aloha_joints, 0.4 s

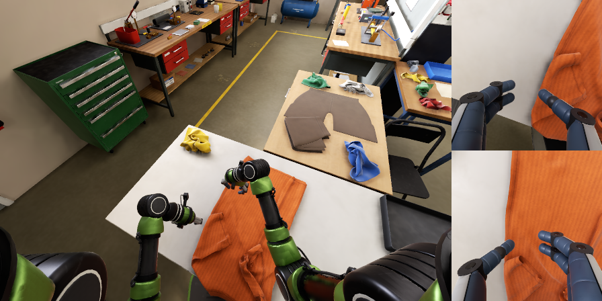R joints -18 1 115 30 -87 128, 468 -41 125, 8 -1 -100, -27 -96 -1, 38, tips 0 -28 145, 12 27 146, -12 27 146. L joints 2 -22 133 43 -106 93, 322 154 110, 10 -2 -99, -12 -99 1, 37, tips 0 28 145, 12 -27 146, -12 -27 147. Torso joints 667. Base. Head 0 52. Camera 107 1 867, 62 0 -79, 0 -100 0
[0.039, -0.390, 2.315, 0.753, -1.856, 1.623, 0.29, 0.000, 0.028, 0.145, 0.012, -0.027, 0.146, -0.012, -0.027, 0.147, -0.317, 0.011, 2.002, 0.529, -1.518, 2.242, 0.30, 0.000, -0.028, 0.145, 0.012, 0.027, 0.146, -0.012, 0.027, 0.146, 0.667, 0.000, 0.000, 0.000, 0.001, 0.902]

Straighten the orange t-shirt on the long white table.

[-0.081, -0.431, 2.273, 0.747, -1.802, 1.595, 0.30, 0.000, 0.027, 0.145, 0.012, -0.028, 0.147, -0.012, -0.027, 0.146, -0.166, 0.203, 1.713, 0.543, -1.459, 2.212, 0.30, 0.000, -0.028, 0.145, 0.012, 0.027, 0.146, -0.012, 0.027, 0.146, 0.667, 0.000, 0.000, 0.000, 0.000, 0.903]
